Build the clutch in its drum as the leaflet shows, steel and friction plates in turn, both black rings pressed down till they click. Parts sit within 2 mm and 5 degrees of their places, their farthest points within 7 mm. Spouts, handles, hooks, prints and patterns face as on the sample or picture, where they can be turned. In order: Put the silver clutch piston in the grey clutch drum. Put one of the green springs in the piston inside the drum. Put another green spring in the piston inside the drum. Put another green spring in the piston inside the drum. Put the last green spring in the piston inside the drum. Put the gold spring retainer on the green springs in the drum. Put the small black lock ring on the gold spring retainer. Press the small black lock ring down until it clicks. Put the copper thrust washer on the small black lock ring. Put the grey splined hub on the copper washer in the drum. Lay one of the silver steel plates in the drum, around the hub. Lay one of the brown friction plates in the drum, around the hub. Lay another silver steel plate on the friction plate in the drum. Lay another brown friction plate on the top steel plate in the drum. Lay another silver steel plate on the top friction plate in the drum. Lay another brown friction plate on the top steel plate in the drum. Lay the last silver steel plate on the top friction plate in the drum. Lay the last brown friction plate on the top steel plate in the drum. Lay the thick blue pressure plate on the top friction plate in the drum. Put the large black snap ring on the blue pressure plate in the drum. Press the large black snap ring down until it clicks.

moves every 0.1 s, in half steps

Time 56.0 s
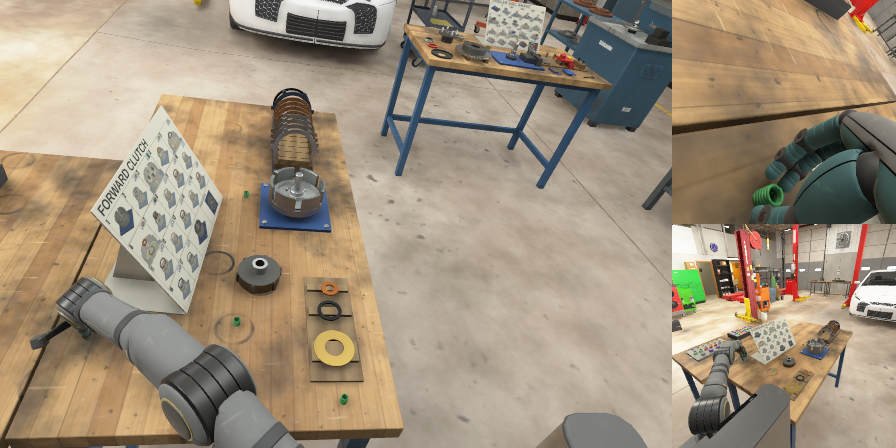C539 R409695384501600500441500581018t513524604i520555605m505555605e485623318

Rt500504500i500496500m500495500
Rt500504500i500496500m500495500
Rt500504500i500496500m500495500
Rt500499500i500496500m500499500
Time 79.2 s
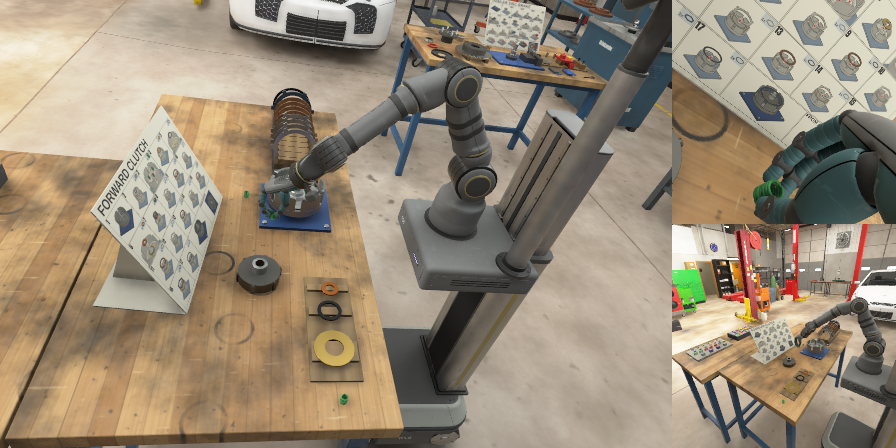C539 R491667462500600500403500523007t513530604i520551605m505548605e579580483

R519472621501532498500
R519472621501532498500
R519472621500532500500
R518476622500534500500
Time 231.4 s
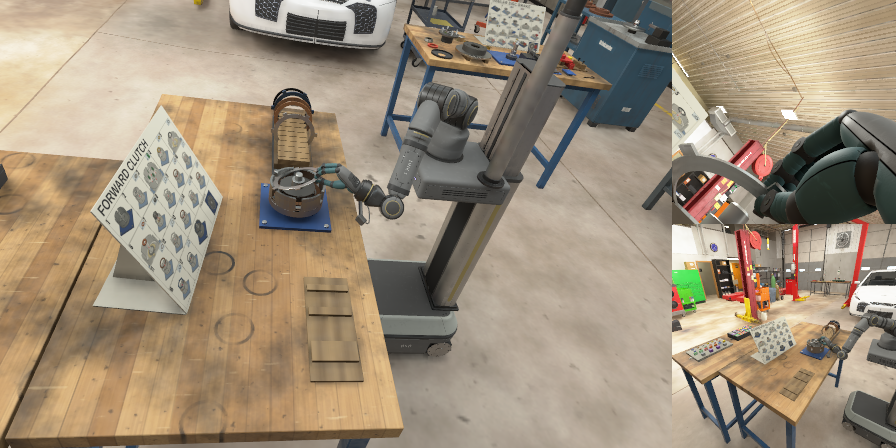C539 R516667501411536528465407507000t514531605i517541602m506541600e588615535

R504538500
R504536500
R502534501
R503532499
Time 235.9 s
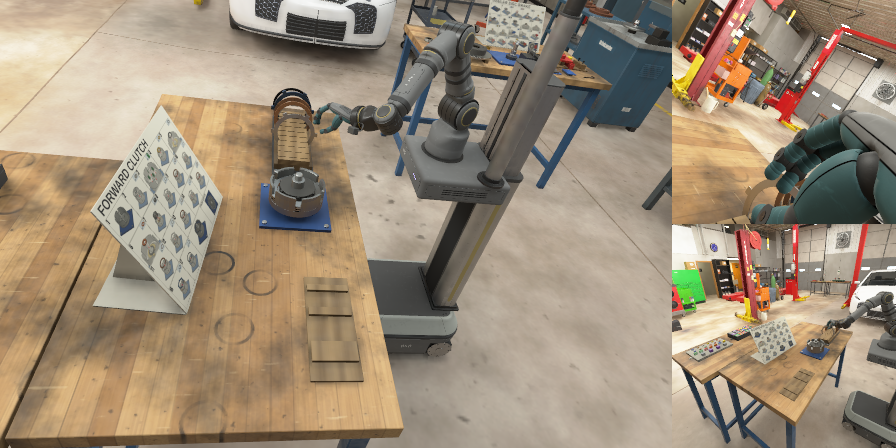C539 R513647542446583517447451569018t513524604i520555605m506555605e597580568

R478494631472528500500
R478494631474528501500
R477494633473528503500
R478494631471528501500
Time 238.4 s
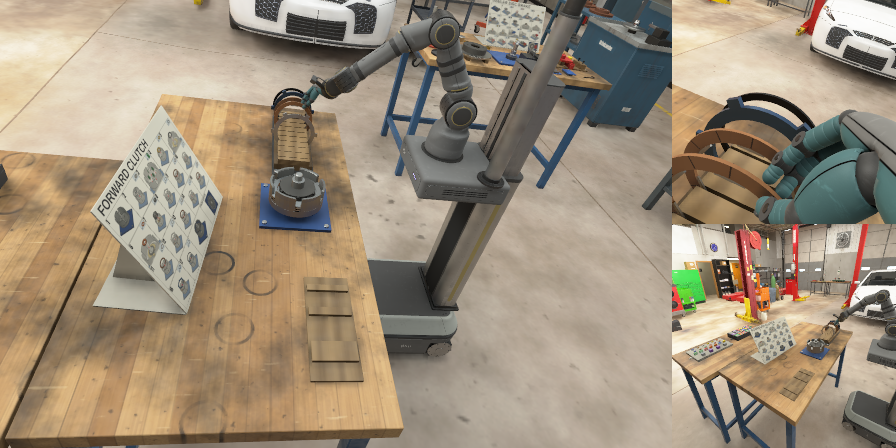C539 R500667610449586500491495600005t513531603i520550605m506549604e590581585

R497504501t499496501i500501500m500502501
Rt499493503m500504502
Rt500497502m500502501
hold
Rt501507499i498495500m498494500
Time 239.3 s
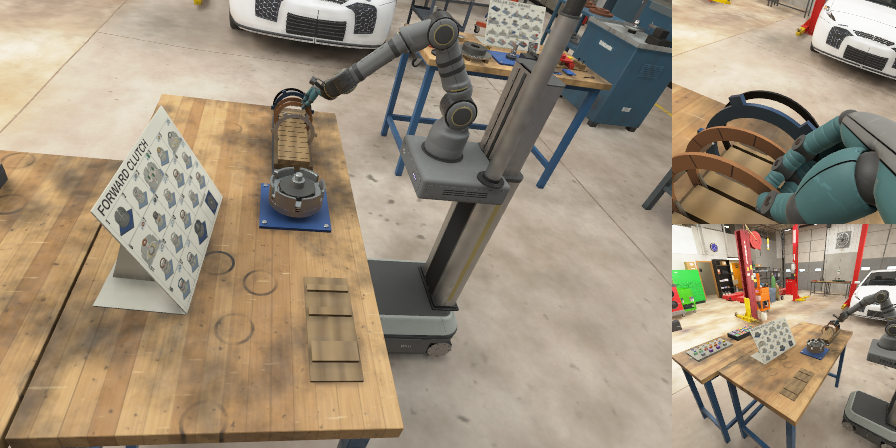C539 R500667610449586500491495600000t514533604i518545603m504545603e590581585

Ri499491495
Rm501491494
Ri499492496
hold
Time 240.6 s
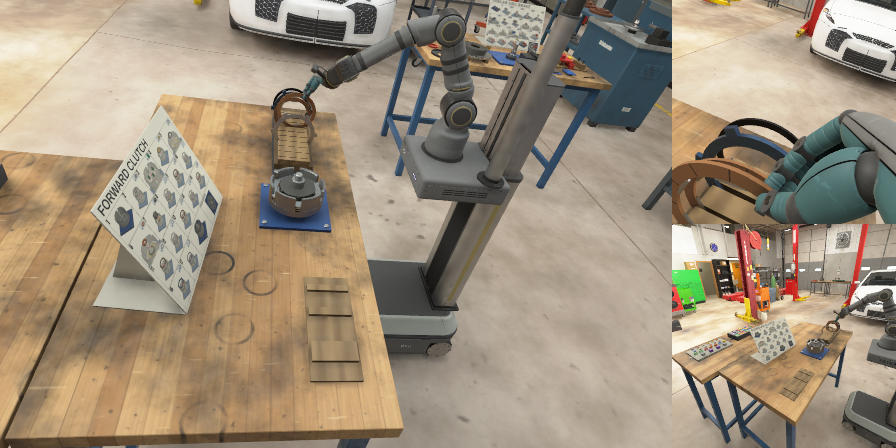C539 R500656610449586500491495600000t514532605i517543602m505543601e595578586

R502382489501500498500
R502380480504498500500
R507400453513490501500
R512430417521480503500
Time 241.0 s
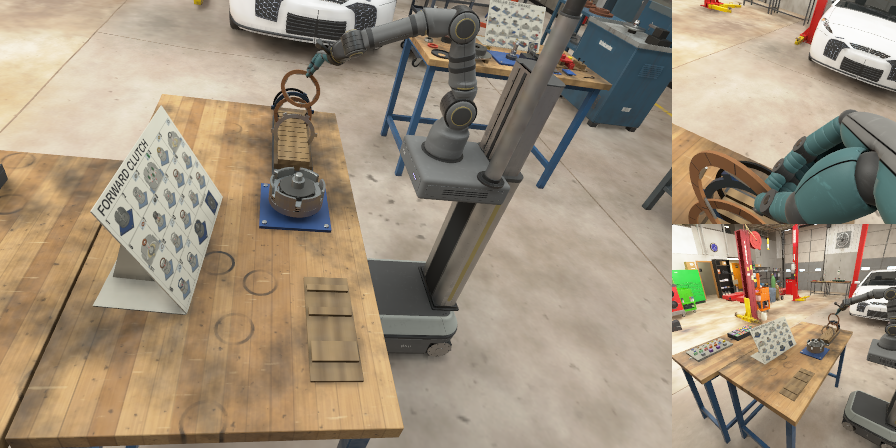C539 R500635607449586501490493599000t514532605i517543602m505542601e604575585

R517466389530474504500
R520492377532470505500
R519506374535470504500
R519512374535470504500
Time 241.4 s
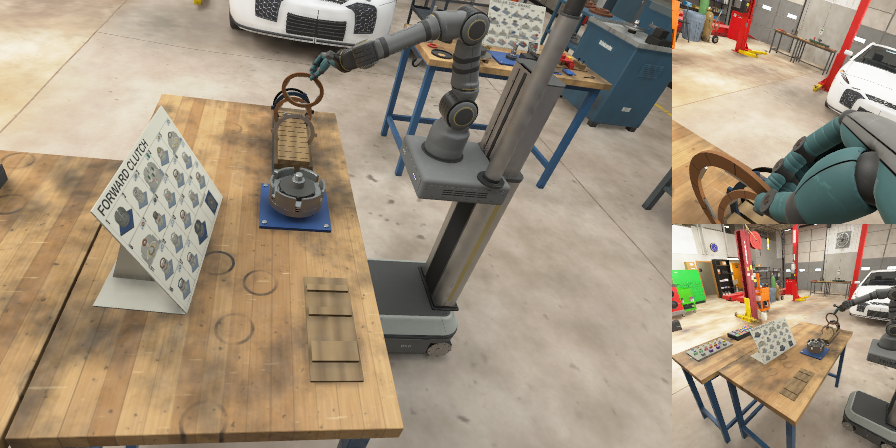C539 R504632586446584508474474593000t515532605i517543602m505542601e608574582

R520512372535470504500
R520514372535470504500
R520514372535470504500
R519514374534470506500
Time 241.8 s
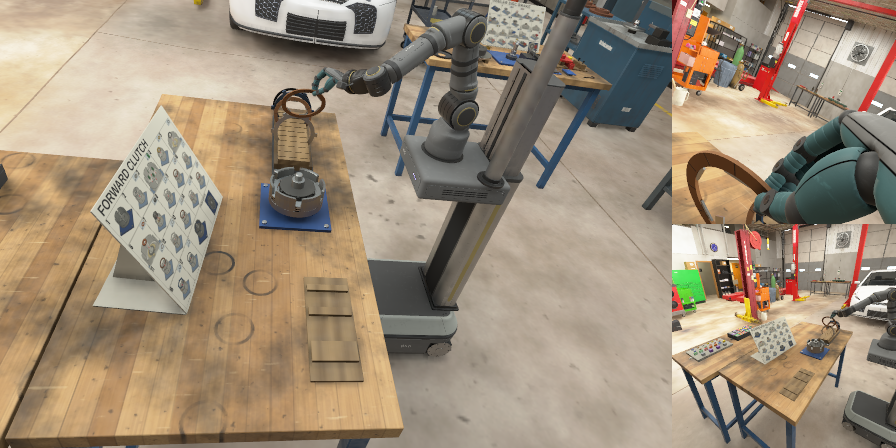C539 R507634563442580516458454578000t515532605i517543602m505542601e604575577

R519512374534470506500
R521512375534468506500
R521512375535468504500
R521512375535468504500
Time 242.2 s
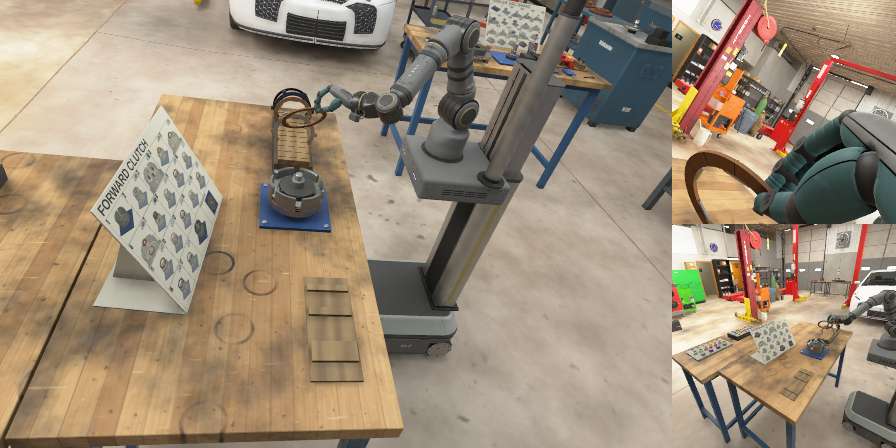C539 R510636540436574521447438557000t515532605i517543602m505542601e599579569

R521512375535470504500
R521512375534470506500
R520512377534470506500
R519516381534470506500
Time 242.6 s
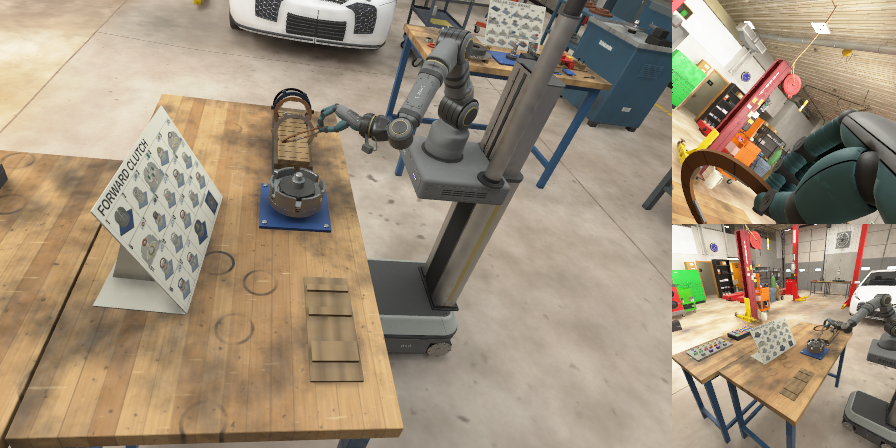C539 R514638518430567524441426532000t515532605i517543602m505541600e595585559

R517534396534474513500e476552439
R518556420532480521500
R513576452525488529500
R509582477518494532500
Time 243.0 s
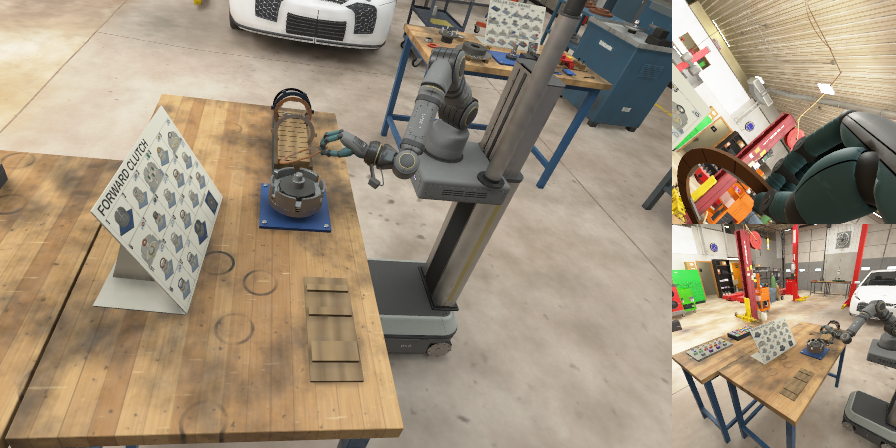C539 R516646502420554527446416509000t515532605i517543602m505541600e590595548

R506568494511498528500
R504546500508500521500
R502522504
R501510503
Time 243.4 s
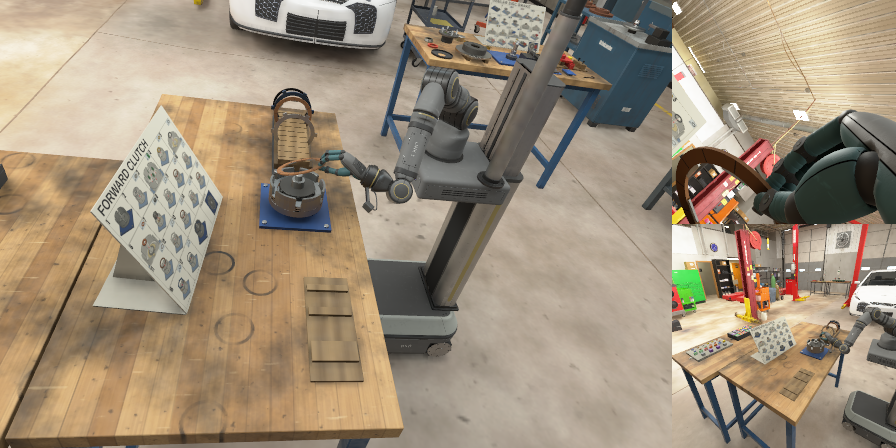C539 R517656500413540529459409503000t515532605i517543602m505541600e588605541

hold
hold
hold
R498500503503498499500
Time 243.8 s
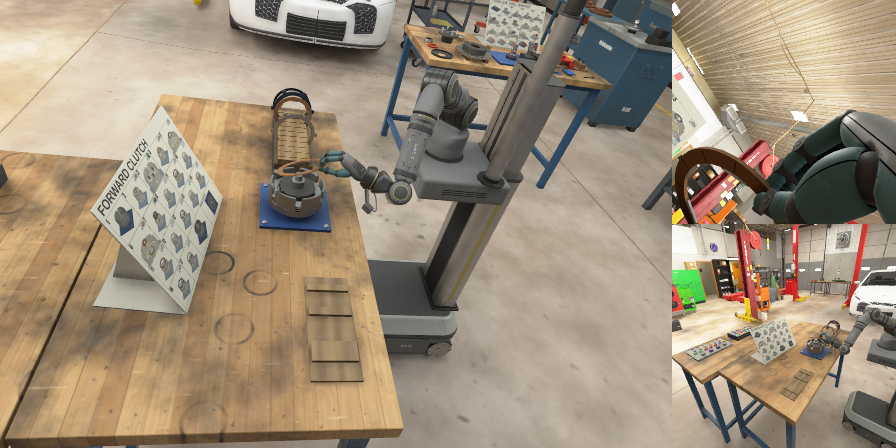C539 R517656500413540529459409503000t515532605i517543602m505541600e588605541

R495504504505496499500
R494512506511494497500
R494518506512494495500
R494518506512494495500
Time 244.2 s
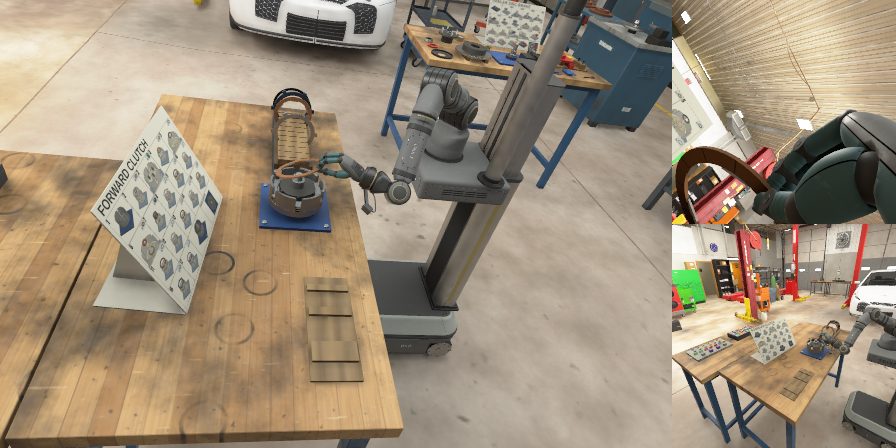C539 R516658501413540529457410497000t515532605i517543602m505541600e588605541

R495514504508496498500
R496516502506498501500
R499524502
R502536501504500505500
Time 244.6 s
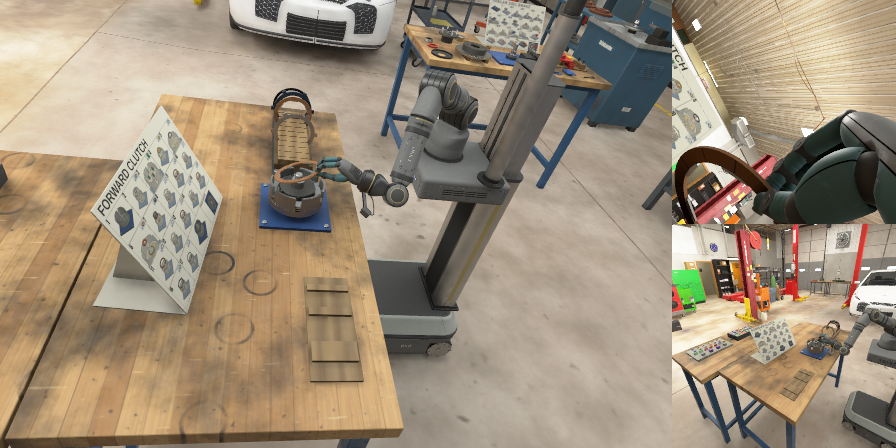C539 R516661501413539529457410492000t515532605i517543602m505541600e587607540

R502546501503500507500
R504548500
R504544500501500505500
R505540499
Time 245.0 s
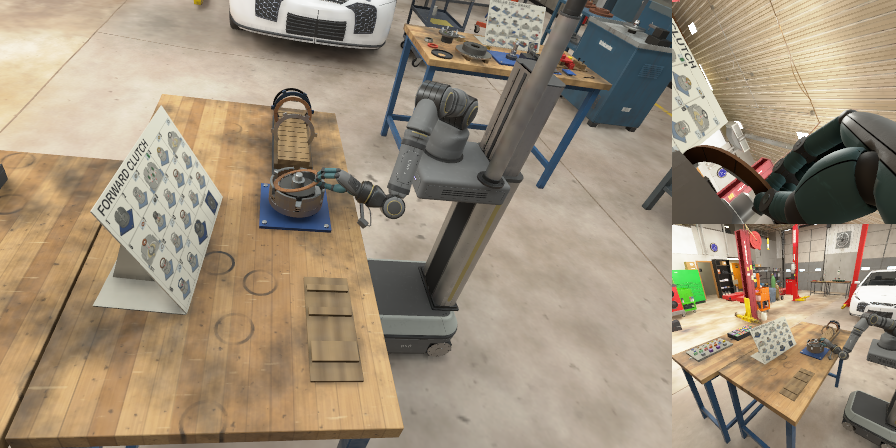C539 R516669501412536530460409491000t515532605i517543602m505541600e586614537

R505536499
R505532499
R504526500
R502520504
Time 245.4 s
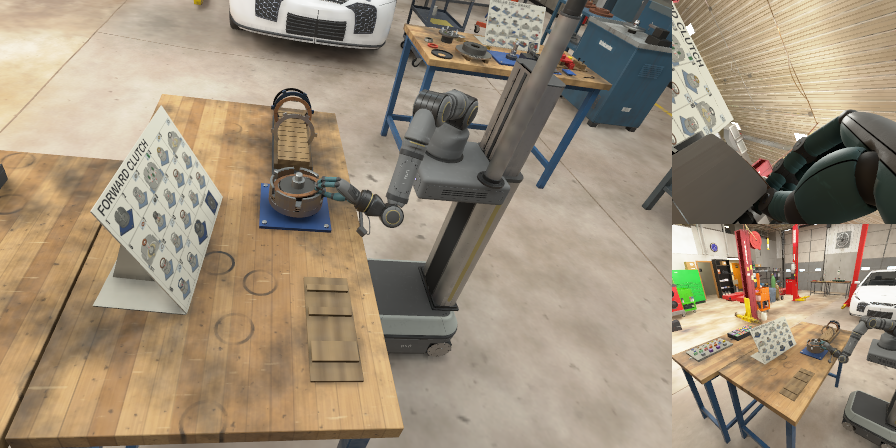C539 R517676500411535530461408490000t516532605i517543602m505541600e586619535

R501508503
hold
hold
Rt500512496i500495497m500498499
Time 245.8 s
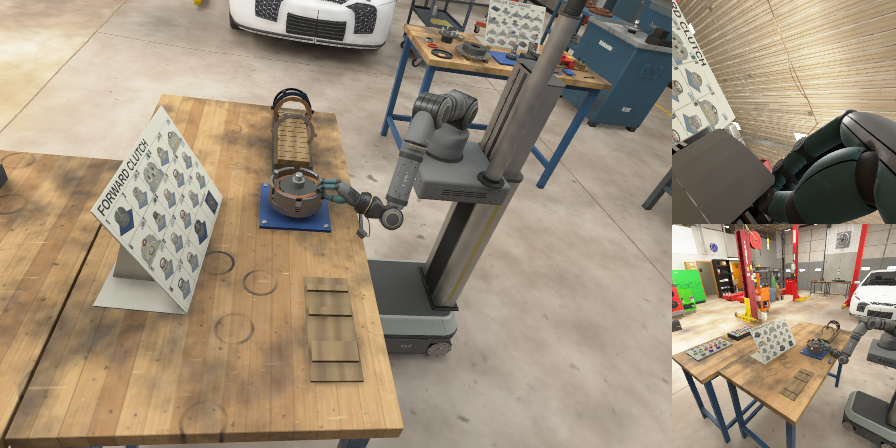C539 R517677500411535530461408490000t516531605i517543602m505541600e586620535

Rt500504499i500498499m500499500
Rt500499500i500501500m500501500
Rt500499500i500501500m500501500
Rt500498500i500502500m500502500
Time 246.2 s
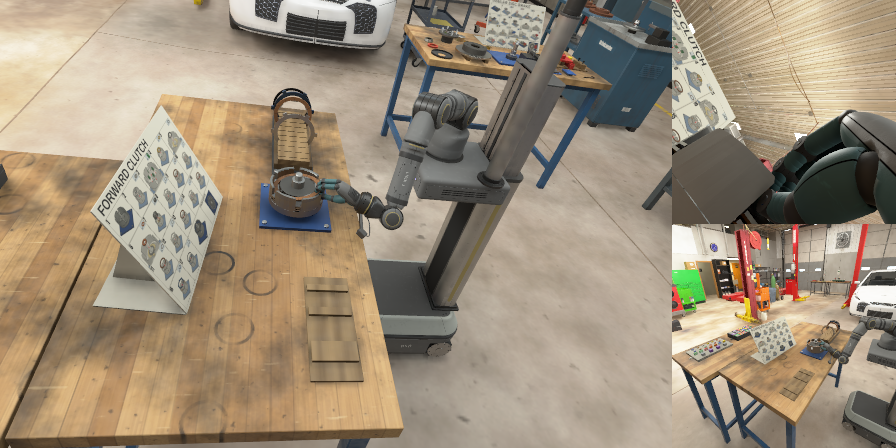C539 R518677500411535530461409490001t517530605i517544602m505542600e586620535

Rt499498499i500503500m500503500
Rt499496500i499504501m500503500
Rt499496500
Rt499496500i500500501
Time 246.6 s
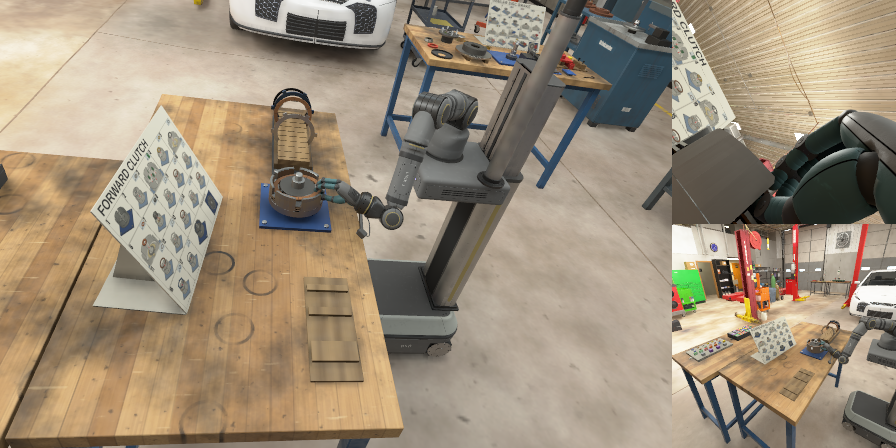C539 R518677500411535530461409490007t517527605i517548603m505545600e586620535

Rt499497500i500497500
Ri500496499
R504498500t498498500
R508500498t498499500
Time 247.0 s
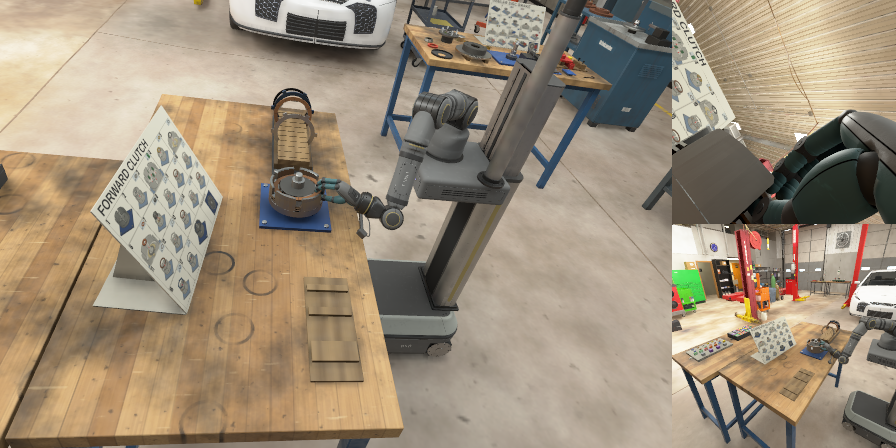C539 R518677500411535530461408490007t516525605i517544602m505545600e586620535

R514500497
R516500496
R517498494t499500500
R518498492
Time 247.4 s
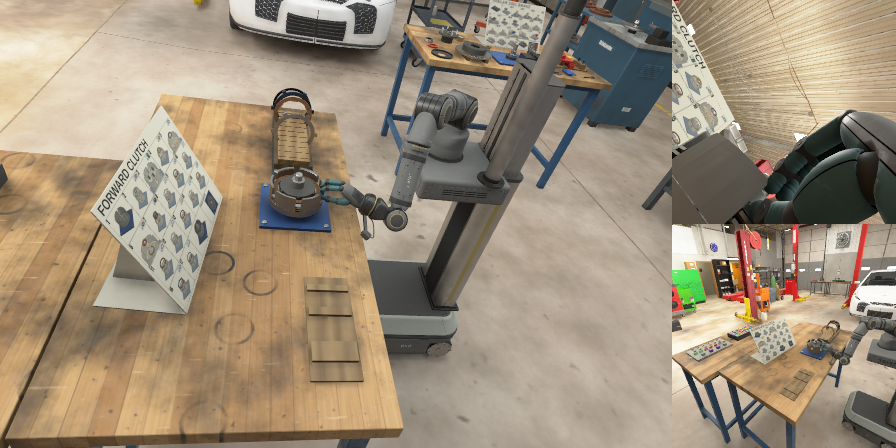C539 R521677499411535530461409490007t515525605i517544602m505546600e587620534

R524492491497502498500
R529484490493504496500t501501500
R528470489484510493500t500499500i501502501m500502501
R522460490477518488500t499499500i501506502m500505503e516472500
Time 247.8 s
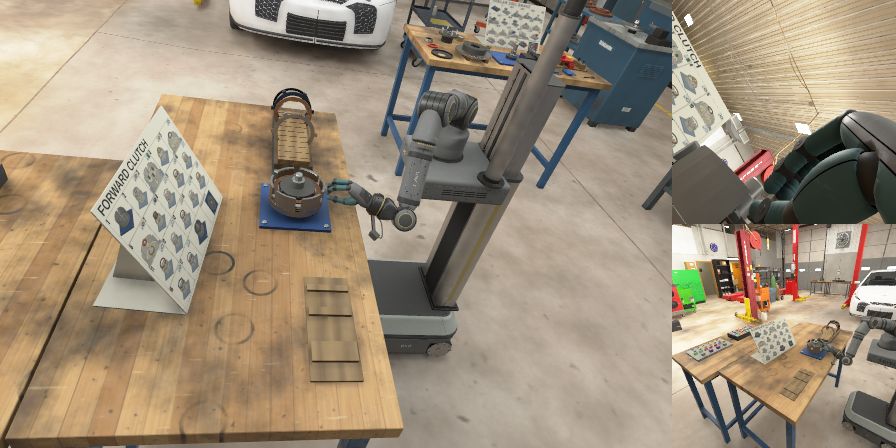C539 R526674497413539531458409497008t515525605i517545602m505546601e589618533

R514450492470522484500t498499500i502507503m500506504e515464506
R509444496467522481500t498500500i502507502m500505503
R496432502469518474500m500504502
R479422511472514469500i501503501
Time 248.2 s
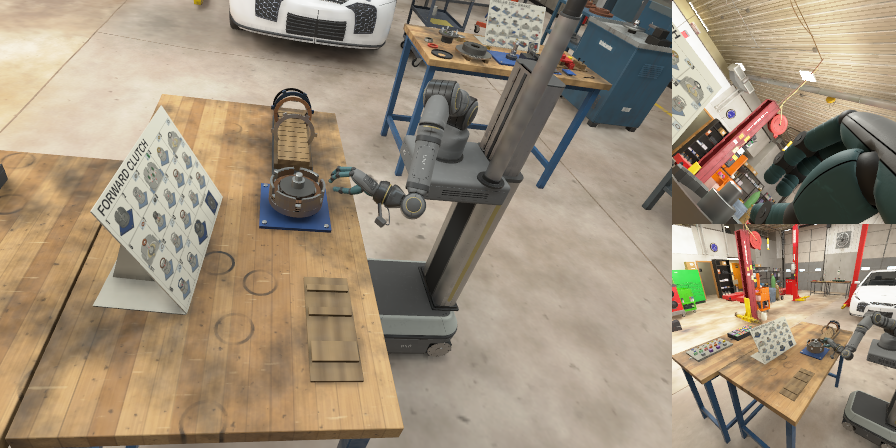C539 R527664496424556532448417520015t513524605i519552605m505553605e591610536

R463414527475510464500
R454416542475510464500
R453428567472514472500i501500500
R458446589470520480500
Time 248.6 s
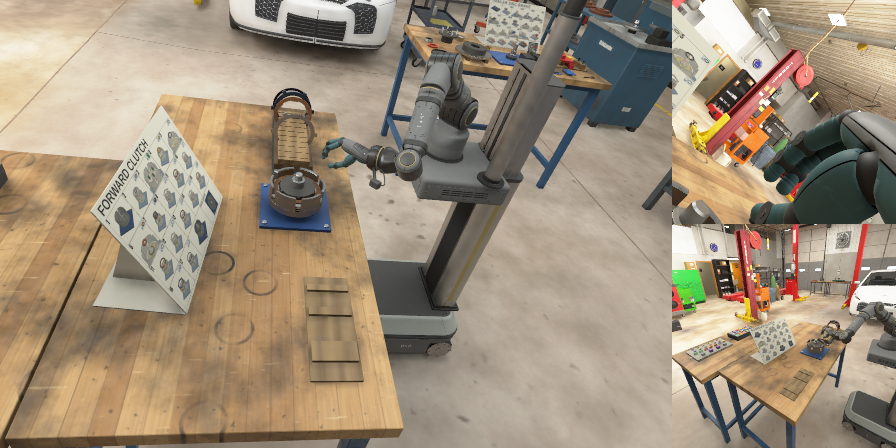C539 R520651504439575526435434537016t513524605i520554605m505553605e590596548

R466466608468528491500
R473480616467532497500
R476490618468534502500
R476492618468534502500
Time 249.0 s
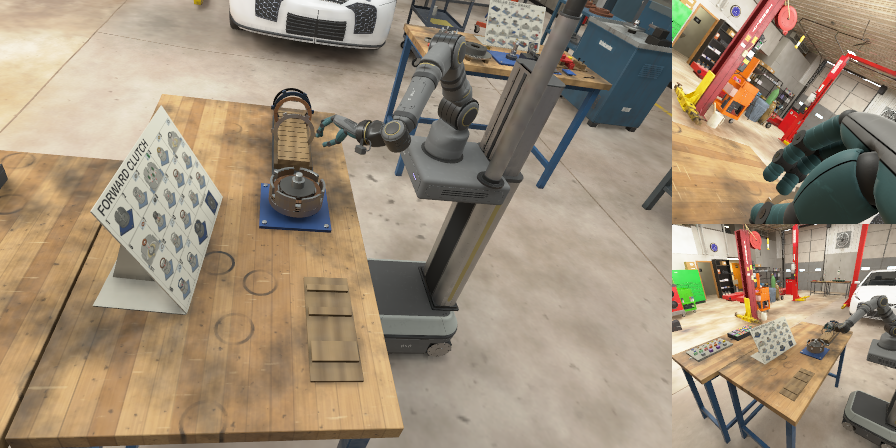C539 R516647524445580521443445561016t513524605i520553605m505553605e591587559

R478492619470534503500e508468556
R477492621468534502500
R478494619468534502500
R478494619468534502500
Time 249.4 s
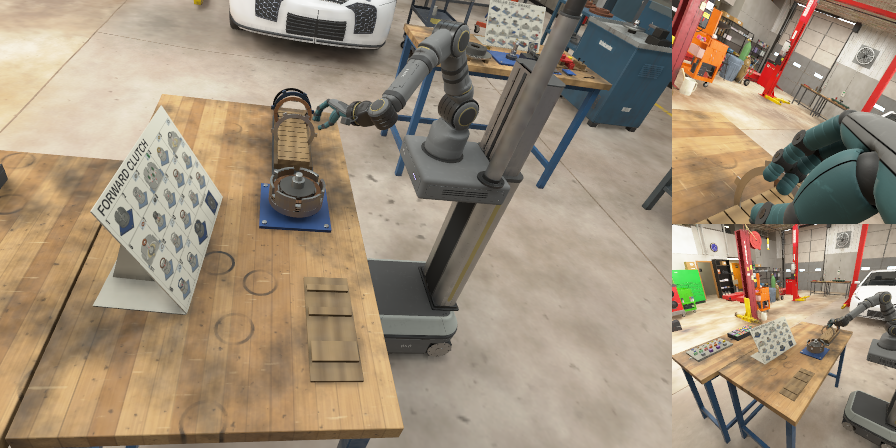C539 R512646545447583516459458581016t513524605i520553605m505553605e593581569

R479494618470534503500
R478492619470534503500
R478492619470534503500
R478496619468534502500
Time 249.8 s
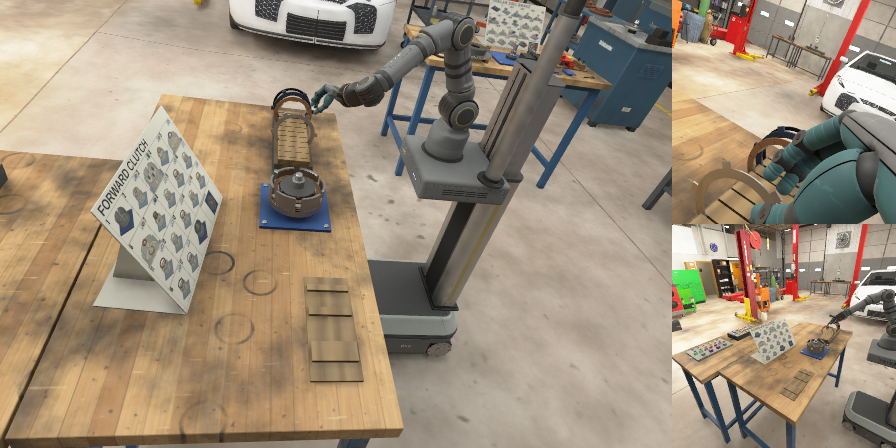C539 R508645566448585511478474594016t513524605i520553605m505553605e597578576

R478512615471532501500
R480532604474530501500
R486562575481522500500
R492582542488512500500
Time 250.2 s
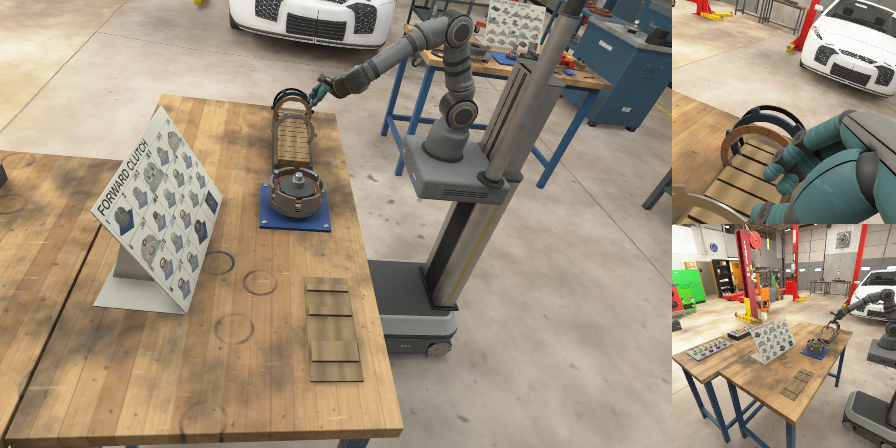C539 R505652583449586507495489599016t513524605i520553605m505553605e597578581

R498578515
R499556506
R499528502
hold
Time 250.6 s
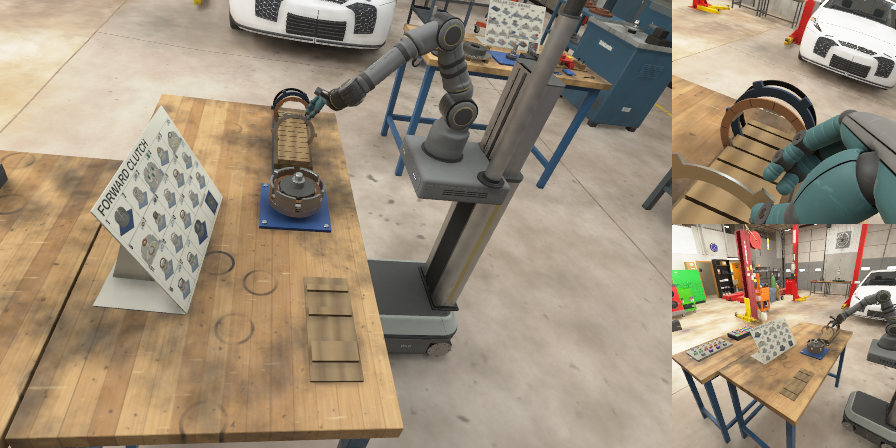C539 R505662584449586506495490599016t513524605i520553605m505553605e591580580

hold
R500500500
hold
R499502502t500503500i500498500m500498500
R495508501501500503500t500506498i499497499
R492516502t500503500i500498500
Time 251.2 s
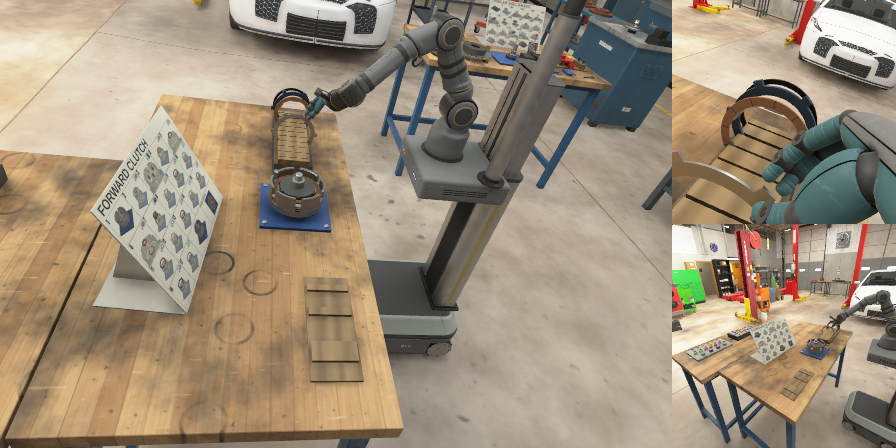C539 R505662584449586507495490599012t513527604i520552605m505552605e591581580

R487522502t500506498i499497499m500498499
R486522503t501511497i499494499m500495498
R489516503t499499500i500500501m500500501
Ri501502501m500501501
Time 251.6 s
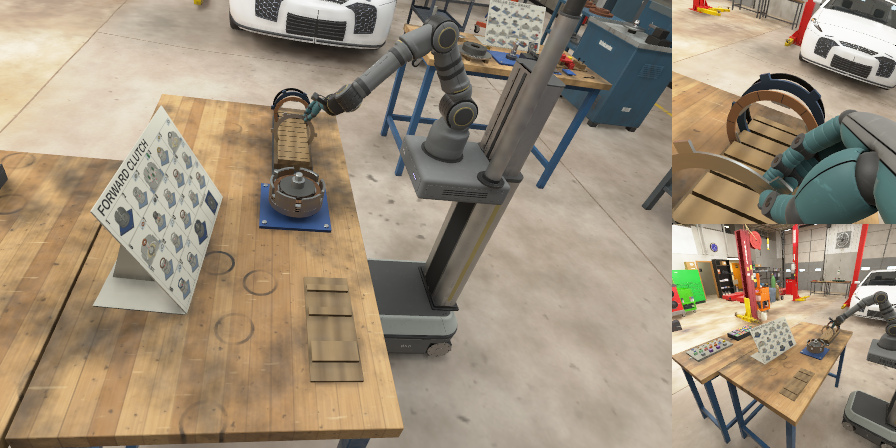C539 R503666584448585507495489599001t514534602i519548605m505549604e588583579

Rt499492502
Rt500496501
hold
hold
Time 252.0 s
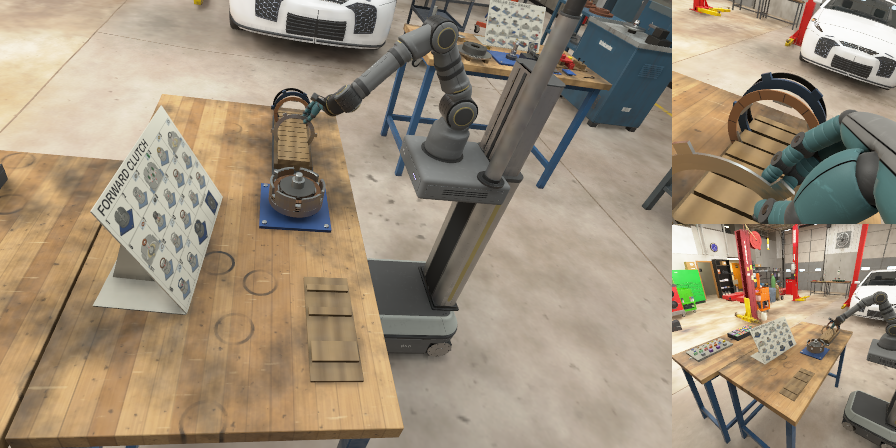C539 R503666584448585507495489599011t513527604i520551606m505551605e588583579

Rt501507500i497495500m498492498
Rt501511498i497490496m498490495
Rt501511498i498490496m499491495
Rt501510497i499493497m500493495
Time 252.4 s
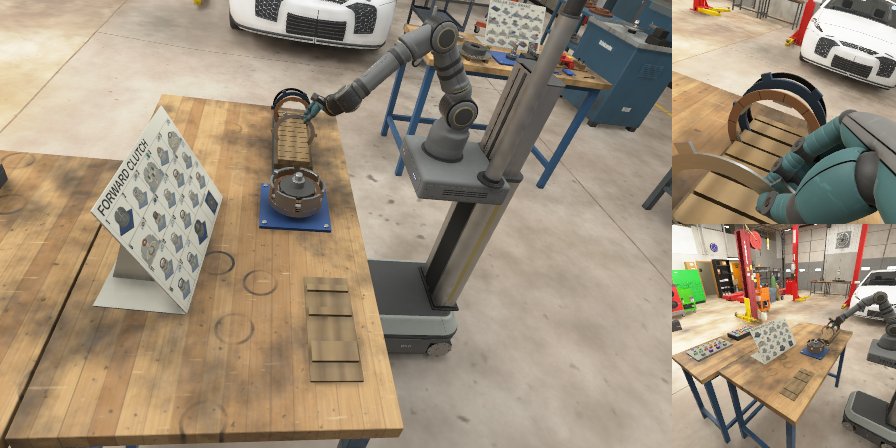C539 R503666584448585507495489599000t513533604i518544603m503544602e588583579

Rt502514495i499490495m501491494
hold
Rt502514495
Ri500492496m499491494
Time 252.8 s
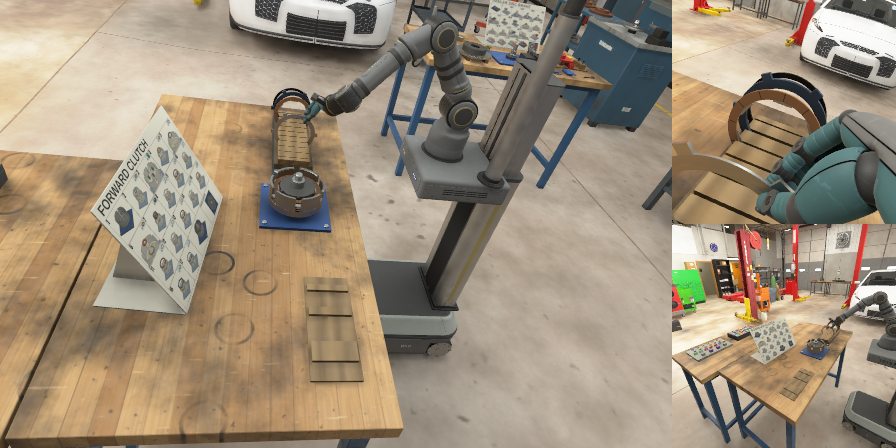C539 R503666584448585507495489599000t514533604i517543603m506543601e588583579

hold
hold
R500490504
R499476506
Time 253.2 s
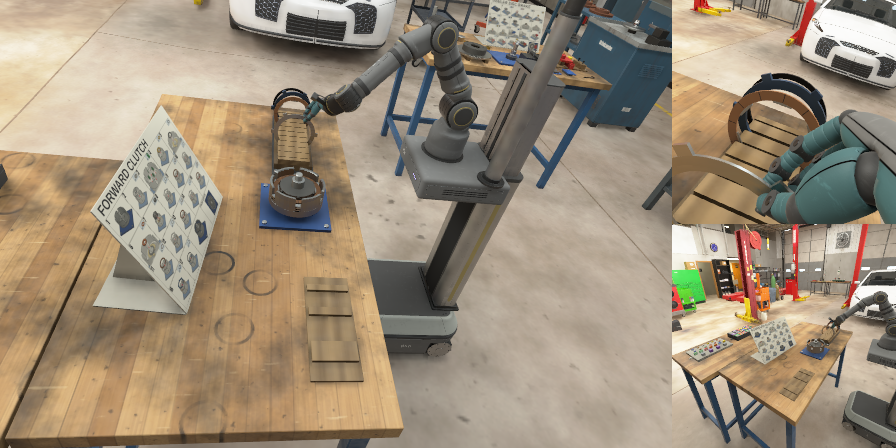C539 R503666585448585507495489599000t513532604i519543603m502543601e588583579

R499452506
R499432502
R502414489
R503404479
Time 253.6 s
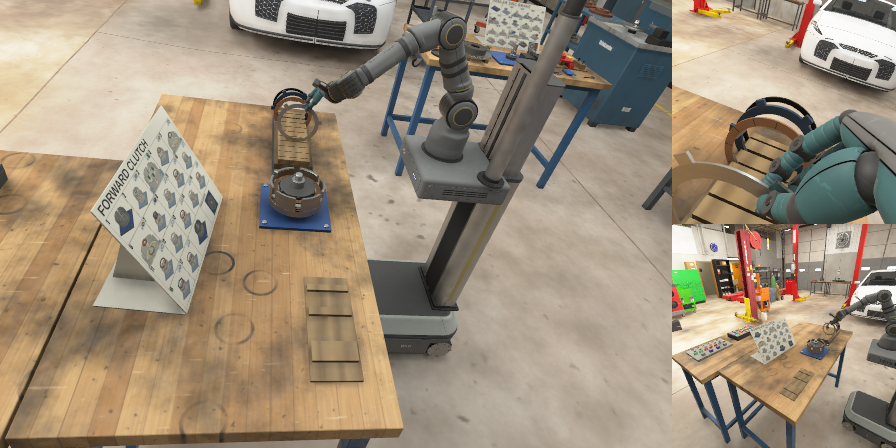C539 R503654584448585507495489599000t513532605i519543603m502541600e593580580

R505390473
R505386473502500501500
R506396459511492502500
R509418442521484503500
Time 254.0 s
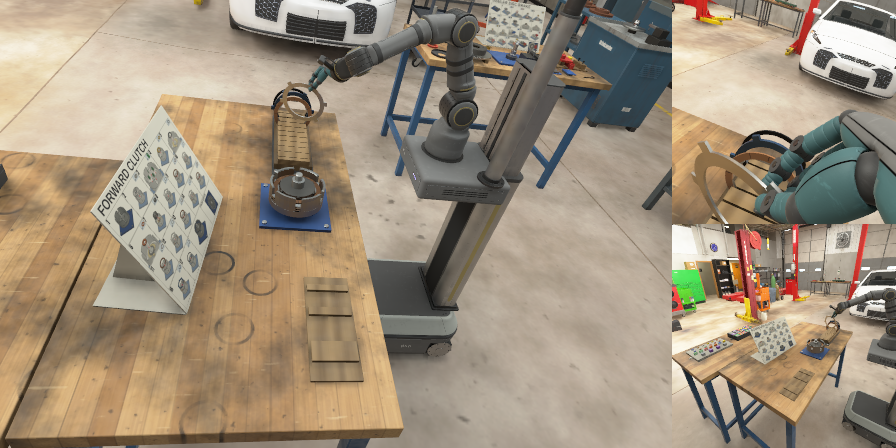C539 R504635578448585508493486599000t514531605i519543603m503539599e600576580

R513454424530476504500
R515482416534472506500
R514504413534472506500
R514510413534472506500
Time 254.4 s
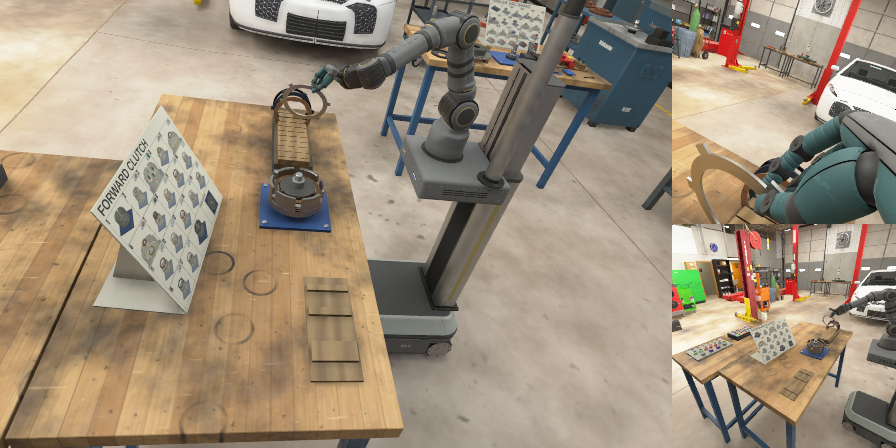C539 R506631563443581516478466591000t514531605i519543603m503539599e600577577

R514512413534472506500e479512476
R516512414535472504500e478514475
R516512414535472504500
R516514414534472506500
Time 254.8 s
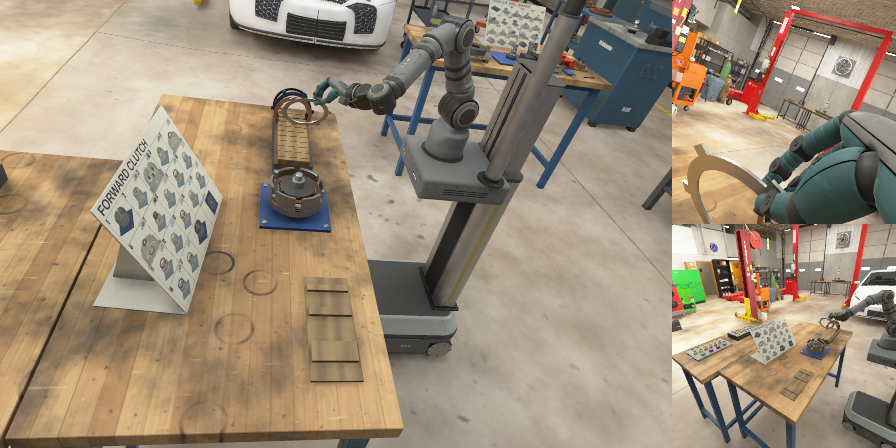C539 R509633547438575523464447577000t514531605i519543603m503539599e597579572

R516514414534470506500
R516512414534470506500
R516512414535472504500
R516512414534472506500
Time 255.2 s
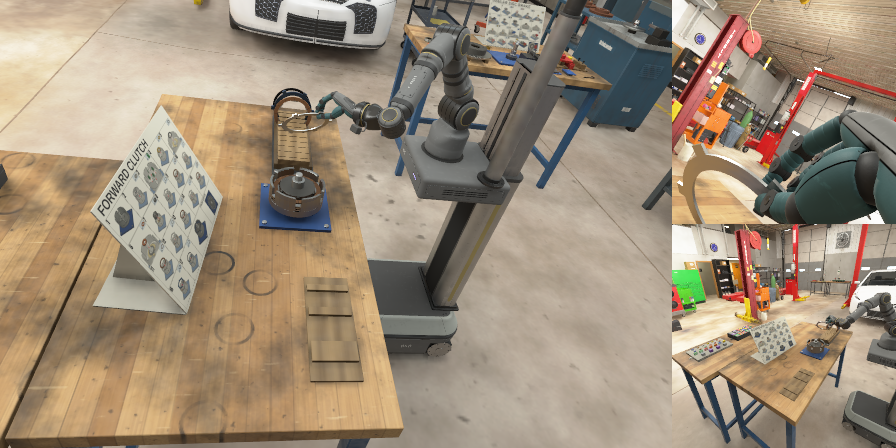C539 R511635532431568526454431557000t514531605i519543603m503539599e594583565

R515512416534472506500
R515512416534470506500
R515512416535472504500
R515514416534472506500
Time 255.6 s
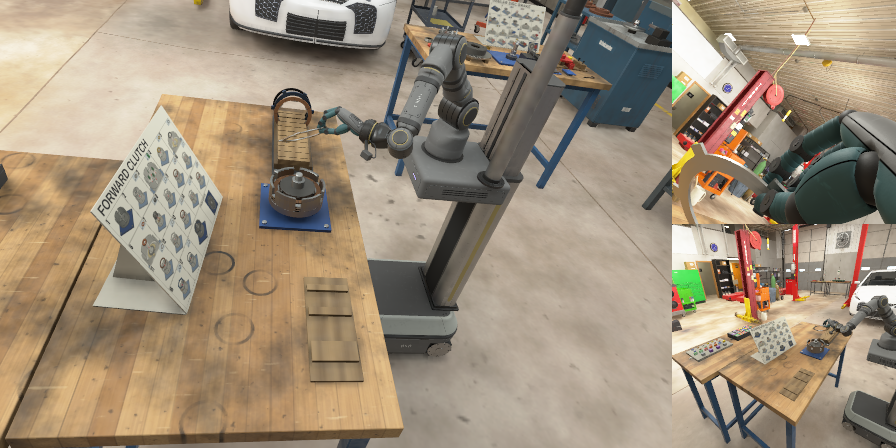C539 R514637516425560527449420532000t514531605i519543603m503539599e592587558

R514518418535472507500
R514526422533472511500
R510550441530480516500
R506570462523486520500
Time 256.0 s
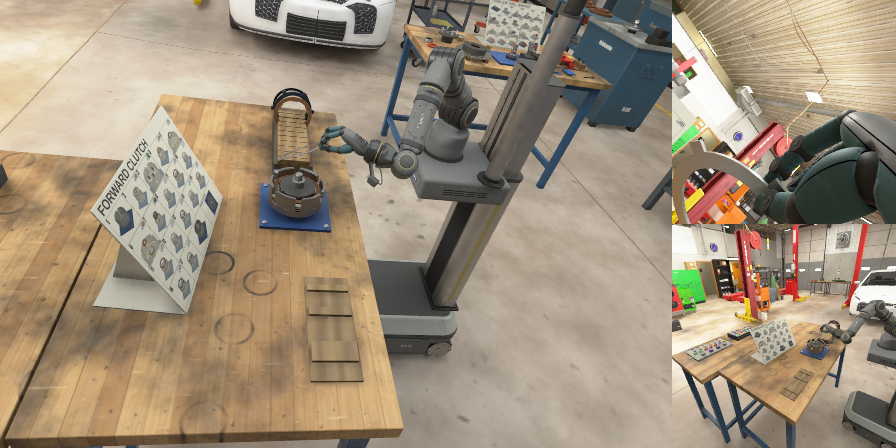C539 R516643503417549527452413508000t515531605i519543603m503539599e590593550

R500570484517492519500
R498552496508496514500
R498526503
R501510503501500503500
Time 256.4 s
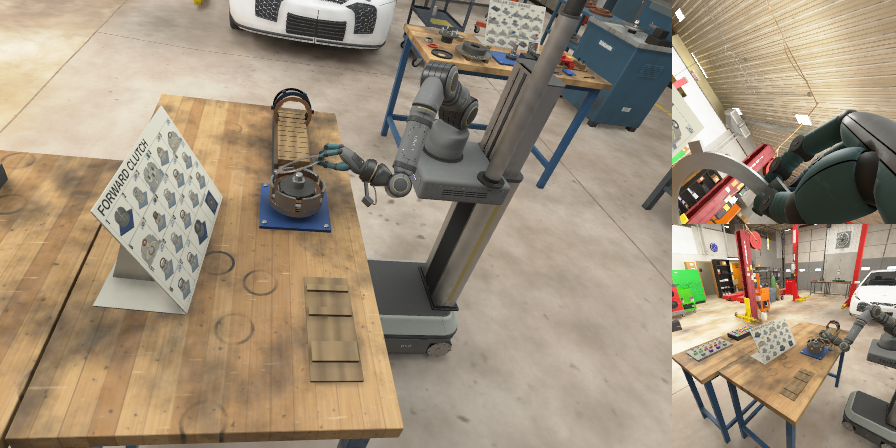C539 R515652501413540527458409502000t515531605i519543603m503539599e588602544

hold
hold
hold
R498502503502498501500
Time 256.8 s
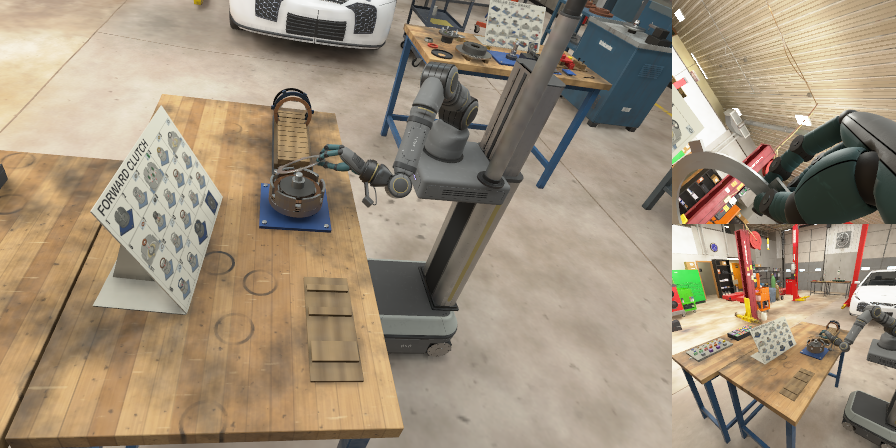C539 R516652501413540527458409501000t515531605i519543603m503539599e588602544

R495506504504494500500
R494512506509490501500
R494516506510488499500
R494516506510488499500e492498509
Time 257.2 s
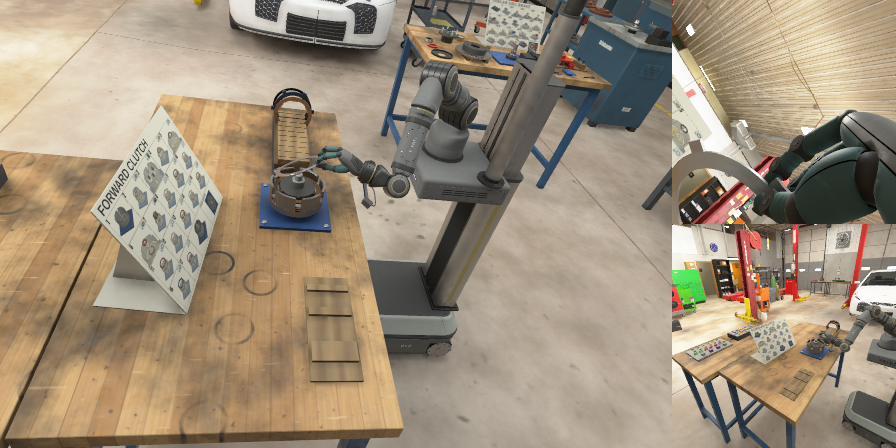C539 R515655502411539524458409494000t515531605i519543603m503539599e587602544

R497514505508490498500
R498518503506494501500
R501526503
R502538501503500507500
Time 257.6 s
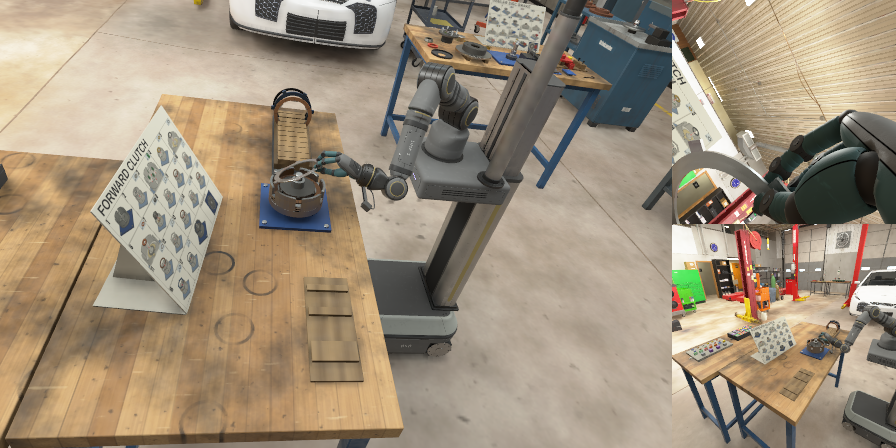C539 R514659502410538522459409490000t515531605i519543603m503539599e586603544

R504546500502500508500
R505546499503500507500
R508542498
R508538498501500503500
